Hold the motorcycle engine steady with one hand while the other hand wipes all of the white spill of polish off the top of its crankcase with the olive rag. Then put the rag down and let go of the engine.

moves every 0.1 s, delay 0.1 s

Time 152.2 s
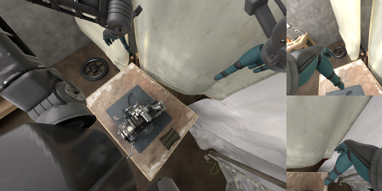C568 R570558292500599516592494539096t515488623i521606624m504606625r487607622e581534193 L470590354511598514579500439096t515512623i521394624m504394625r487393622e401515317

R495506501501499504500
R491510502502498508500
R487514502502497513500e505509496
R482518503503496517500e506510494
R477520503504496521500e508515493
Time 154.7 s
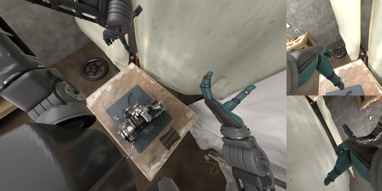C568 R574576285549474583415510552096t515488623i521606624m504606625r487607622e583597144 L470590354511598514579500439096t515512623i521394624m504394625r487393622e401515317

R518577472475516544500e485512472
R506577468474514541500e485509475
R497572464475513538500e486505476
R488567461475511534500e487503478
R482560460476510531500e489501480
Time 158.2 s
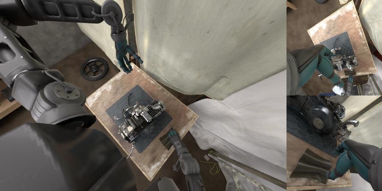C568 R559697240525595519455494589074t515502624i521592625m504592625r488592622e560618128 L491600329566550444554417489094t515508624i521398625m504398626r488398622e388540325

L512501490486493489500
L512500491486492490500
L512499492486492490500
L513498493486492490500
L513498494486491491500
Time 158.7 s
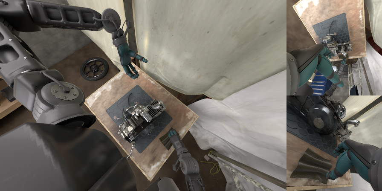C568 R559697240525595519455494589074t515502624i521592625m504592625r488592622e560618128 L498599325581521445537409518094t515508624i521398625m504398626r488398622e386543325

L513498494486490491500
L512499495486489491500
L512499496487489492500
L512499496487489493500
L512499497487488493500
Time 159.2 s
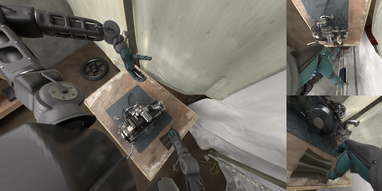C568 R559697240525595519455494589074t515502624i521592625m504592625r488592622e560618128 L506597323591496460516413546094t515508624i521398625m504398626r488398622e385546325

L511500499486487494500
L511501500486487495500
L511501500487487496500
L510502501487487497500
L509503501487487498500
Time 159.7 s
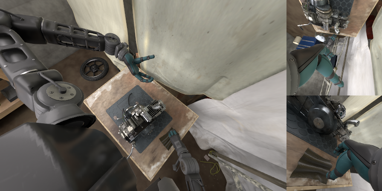C568 R559697240525595519455494589074t515502624i521592625m504592625r488592622e560618128 L512596324597480486495427568094t515508624i521398625m504398626r488398622e384550325

L509504501487486499500
L509505502487486500500
L509507502487486500500
L508508502487486501500
L508509502486487503500
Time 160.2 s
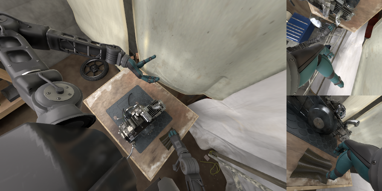C568 R559697240525595519455494589074t515502624i521592625m504592625r488592622e560618128 L517599326597480515476445580094t515508624i521398625m504398626r488398622e384555326

L507511502486487504500
L507512501487487505500
L506514500487487506500
L505515500487488506500
L504516499487489507500
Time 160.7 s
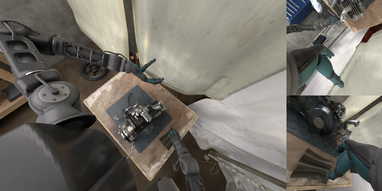C568 R559697240525595519455494589074t515502624i521592625m504592625r488592622e560618128 L520607328591496541461463584094t515508624i521398625m504398626r488398622e385561327

L504516499487490508500
L503515498489492508500
L502513497491494507500
L501512497492495506500
L502513497491495506500
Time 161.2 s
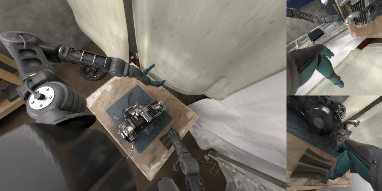C568 R559697240525595519455494589074t515502624i521592625m504592625r488592622e560618128 L521615327584516551454474585094t515508624i521398625m504398626r488398622e384573327

L502516495489494508500
L502519494487494510500e510509507
L502521492486494512500e515497514
R500500501 L502523490486495512500e518487519
L501522489486496512500e523485519
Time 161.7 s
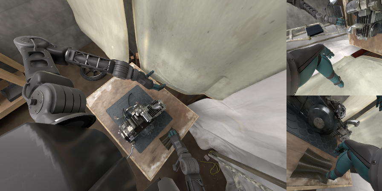C568 R559697240525595519455494589074t515502624i521592625m504592625r488592622e560618128 L522626323574543552449484585094t515508624i521398625m504398626r488398622e390576331

L501523487485497513500e523485519
L500523485485498513500e524489518
L500522484486500513500
L499523483485501513500
L500521483485502512500e523497511
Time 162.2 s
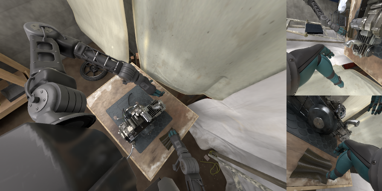C568 R559697240525595519455494589074t515502624i521592625m504592625r488592622e560618128 L521640315559571538450495586094t515508624i521398625m504398626r488398622e402570340

Re500501499 L499521482485502512500e522500511
L498521480485503512500e523502509
L498520480485504512500e525501510
L499517482487504510500
L499509490492502506500
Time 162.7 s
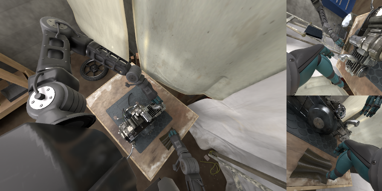C568 R559697240525595519455494589074t515502624i521592625m504592625r488592622e560618128 L520651305544589515455508589094t515508624i521398625m504398626r488398622e414570345

hold
hold
L500500500
L500502498499501501500
L499510491494503505500
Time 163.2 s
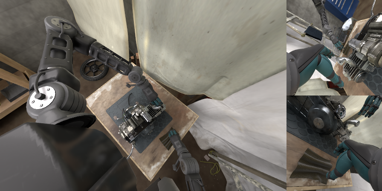C568 R559697240525595519455494589074t515502624i521592625m504592625r488592622e560618128 L520652304541590511455509589094t515508624i521398625m504398626r488398622e415570346

L498515486489503508500
L499513487490503508500
L500508491494502505500
L500504495497501503500
L499502498
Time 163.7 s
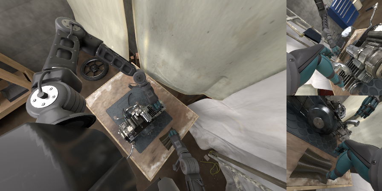C568 R559697240525595519455494589074t515502624i521592625m504592625r488592622e560618128 L519657298531595498458516589094t515508624i521398625m504398626r488398622e422572348

hold
hold
R499510498t500504500i500497500m500498500r500498500 L503509496t500498500m500502500r500502500
R497521496t500506500i500494500m500495500r500495500 L505519492499500500500t500495500i500503500m500504500r500505500
R497527495500499500500t500506500r500495500 L507525492m500505500r500505500
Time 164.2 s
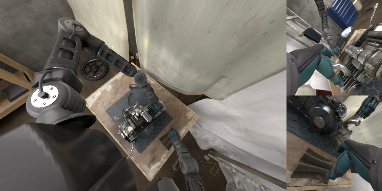C568 R558701239525595519455494589069t515505624i521588625m504589625r488590622e559620128 L520661296531595497458517589090t515505625i521399626m504400625r488400622e426574348

R497528495t500506500i500494500m500495500r500495500 L507525495t500496500i500504500m500505500r500505500e520510502
R498526497t500505500i500494500m500495500r500495500 L507522498t500496500i500504500m500505500r500505500e518509501
R498522499t500505500i500494500m500495500r500495500 L506518499t500495500i500504500m500505500r500505500e513509500
R499519500t500504500i500495500m500495500r500495500 L504511499t500496500i500503500m500505500r500505500e508506500
R500517500t500504500i500495500m500495500r500495500 Lt500496500i500503500m500505500r500505500
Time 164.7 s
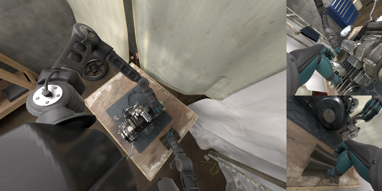C568 R557714238525595520454493589052t515513624i521579625m504581625r488582622e558623132 L523672295531595497458517589076t515498625i521406626m504408625r488408622e434579349

R501510500t500504500i500495500m500495500r500495500 L500500501t500496500i500503500m500505500r500505500
Rt500504500i500495500m500495500r500495500 Lt500496500i500503500m500505500r500505500
Rt500504500i500495500m500495500r500495500 Lt500496500i500503500m500505500r500505500
R500500500t500503500i500495500m500495500r500495500 Lt500496500i500503500m500505500r499500500
Rt500504500i500496500m500495500r500495500 Lt500496500i500503500m500505500r500499500
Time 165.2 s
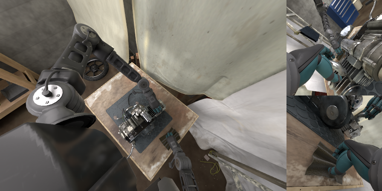C569 R557717238525595520454494589039t515519624i521571625m504573625r488574622e558624133 L523672295531595497458517589064t515492624i521411626m504416626r488412621e434579349

Ri500496500m500495500r500495500 Lt500496500i500503500m500505500
Rt500504500i500496500m500495500r500495500 Lt500496500i500504500m500505500
Rt500504500i500496500m500495500r500495500 Lt500496500m500505500
Rt500504500i500495500m500495500r500495500 Lt500496500i500504500m500505500
Rt500504500i500495500m500495500r500495500 Lt500496500i500504500m500505500
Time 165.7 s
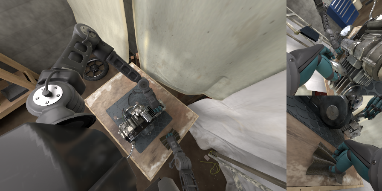C568 R557717238525595520454494589026t515524624i521565625m504565625r488566622e558624133 L523672295531595497458517589051t515486625i521416626m504424626r488411621e434579349

Rt500504500i500495500m500495500r500495500 Lt500496500i500504500m500505500
Rt500504500i500495500m500495500r500495500 Lt500496500i500504500m500506500
Rt500504500i500495500m500495500r500495500 Lt500497500i500505500m500506500
Rt500504500i500495500m500495500r500495500 Lt500496500i500505500m500500499
Rt499505500i500495500m500494500r500495500 Li500506500
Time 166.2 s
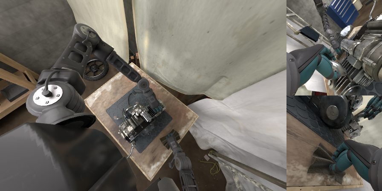C569 R557717238525595520454494589012t516530624i521557626m504558626r488558622e558624133 L523672295531595497458517589040t515481625i521423626m504429626r488411621e434579349

Rt499505500i500495500m500494500r500495500 Lt500496500i500506500
Rt500505500i500494500m500494500r500495500 Lt500496500i500506500
R500499501t500506500i500494499m500494499r500495500 Lt500496500i500506500
R500490501t500507500i500493498m500494499r500494500 Lt500501500i500506500
R500478500t501507498i500495498m500497498 Li500507500
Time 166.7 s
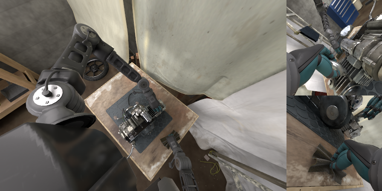C568 R557715238525595520454493589003t515533626i521552626m504551626r488550622e558623132 L523672295531595497458517589033t515477625i521432626m504427625r488411621e434579349

R497465499501501501500t502524491i498485494m501492496 Lt501488497i500508498m500504499r500502500
R493456499501504501500t505539481i497476489m501487493 Lt502471491i500516494m500508498r500504500
R483454500502508502500t506545475i497471485m501485492 Lt504460484i499522491m500512497r500506500
R474458501504513503500 Lt505460482i499524490m500512496r500507500
R469464501505517504500 Lt509463483i498525489m500514495r500508500
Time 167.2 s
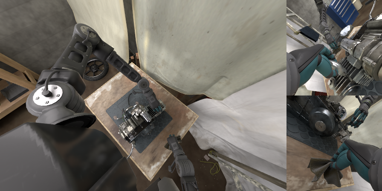C569 R551694238524595520464489593000t515534625i521550625m505550626r488547622e552621122 L523672295531595497458516589022t509469622i522435625m504429625r488413621e434579349

R468468501505518504500m501485491 Lt512466485i498526489m500515495r500508500
R469470501505518504500 Lt513466485m500514495
R469470502505518503500 Lt515465484r500508499
R468472503504518503500
R467473503504518504500t507545475 Lt516465483
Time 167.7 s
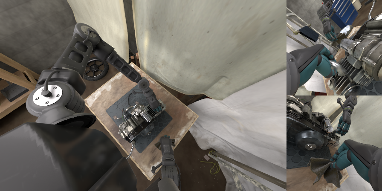C569 R534677239524595521497479598000t514535625i521550625m503550626r488547622e524629115 L523672295531595497458516590021t507469622i519435625m504431625r487416621e434578349

R466476504505518504500
R465478505505518503500 Lt517465483
R464481506505518503500
R464484508505518503500 Lt518465483
R463489509505518503500e425478516
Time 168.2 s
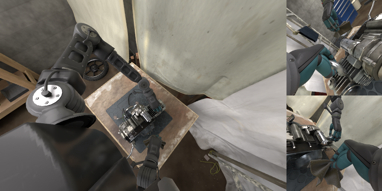C569 R516666241524595521531472591000t513535625i521549625m503550626r488547622e484627119 L523672295530595498459516590021t508469622i519435625m504431625r487416621e434578349

R461492511504518504500e440478516 Lt519464483r499507500
R461494511504517503500e460483515
R463494512504516503500e477492513
R470495510504513502500e492501509 L500499501t520464483r500507499
R480496507503509501500e503507507
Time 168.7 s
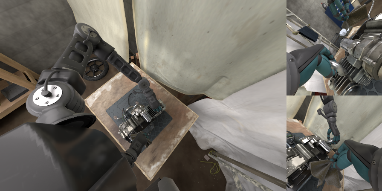C569 R496663246524595522557468575000t513535625i521549625m503550626r488547622e465621126 L523672295531595498459515590021t509469622i519435625m504430625r487416622e435578349

R490499504502505501500e508509503
R495500502e508508501
Re506505500
L500499501498498499500
hold
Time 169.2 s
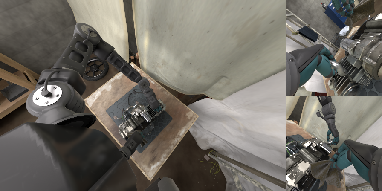C569 R493663247525594522561467572000t513535625i521549625m503550626r488547622e468624127 L523672295531595498459515590021t509469622i519435625m504431625r487416621e435578349

hold
hold
hold
hold
hold
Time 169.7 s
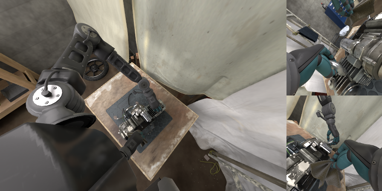C569 R493663247525594522561467572000t513535625i521549625m503550626r488547622e468624127 L523672295531595498459515590021t509469622i519435625m504431625r487416621e435578349

hold
hold
hold
R489504498500502497500e505503500
R477508494500504495500e511508500
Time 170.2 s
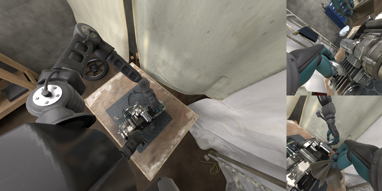C569 R492663246526594522561466572000t513535625i521549625m503550626r488547622e469624127 L523672295531595498459515590021t509469622i519435625m504431625r487416621e434578349

R465513489500506492500e515512502 Lt520464482r499507499
R458516487501507490500e507509506
R455519487502507489500
R456522489503506490500
R460526493503503491500
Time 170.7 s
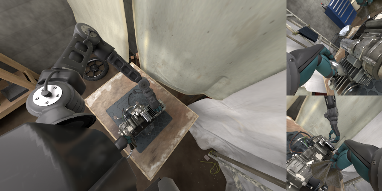C569 R471672240544587521562454564000t512535625i521549625m503551626r488547622e470628131 L523672295531595498460515590021t509469622i519435625m504431625r486416621e435578349

R466531497504501492500
R472534499505500493500
R477536500505499494500
R485535502503499495500
R494534503502499497500
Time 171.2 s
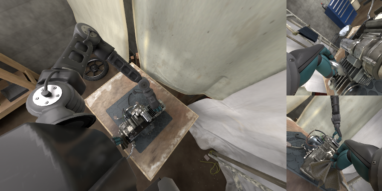C569 R458689239555579528555441559000t512535625i521549625m503551627r488547622e469632143 L523672295531595498460515590021t509469622i519435625m504431625r486416621e435578349

R499531503501500499500
R502528502501500499500
R503522503e506507516
R504518505e510509514
R505512509e508508513
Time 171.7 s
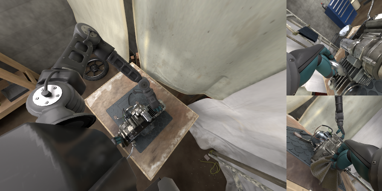C569 R458702240557577529553438558000t512535625i521549625m503550626r488547622e471636152 L523672295531595498459515590021t509469622i519435625m504431625r486416621e435578349

R502505510e505505511
R501504511e504503511 Lt521463482i501525490m500513495r499506499
R501502511e503503508
R499493506499500502500e502501498
R497481501498500502500
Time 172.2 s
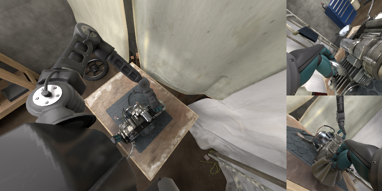C569 R456701242556577529554439558000t512535625i521549625m503551627r488547622e472637155 L523672295531595498460515590021t509469622i520435625m503431625r486416621e435578349

R498469501497500503500
R501464503497500504500
R509474509497501504500
R514488513497501503500
R512502512
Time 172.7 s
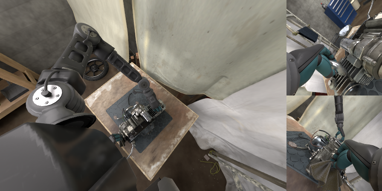C569 R459688245552582524558446561000t512535625i521549625m503551627r488547622e472636149 L523672295531595498460515590021t510469623i520435625m503431625r486416621e435578349

R507510507
R501514502501500499500
R498513499502500499500
R499511498
R501509499
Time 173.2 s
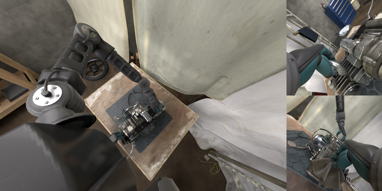C569 R459692246552581525558444560000t512536625i521550625m503551627r488547622e473637151 L523672295531595498460515590021t510469623i520435625m503431625r486416621e435578349

hold
hold
hold
hold
hold
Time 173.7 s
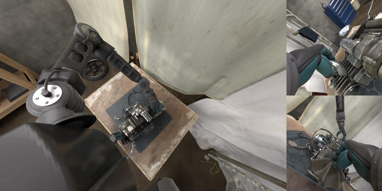C569 R459692246552581525558444560000t512536625i521550625m503551627r488547622e473637151 L523672295531595498460515590021t510469623i520435625m503431625r486416621e435578349

hold
R506507498
R508507495
R510507493
R511505494
